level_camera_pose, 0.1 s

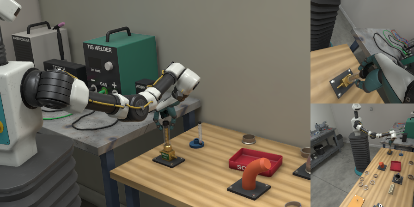R -15 759 1812, 0 100 0, -96 0 27, 28, tips 16 25 124, 24 67 125, 6 68 126, -10 42 57, -22 42 52. Base. Camera 916, -3 34 94, 100 8 0
R496690703500600500404500527028t500500500i500500500m500500500r500500500l500500500 B500500500

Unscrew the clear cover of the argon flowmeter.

R496690703500600500417500556030t499500500i500502500m500501499r500499505l501497504
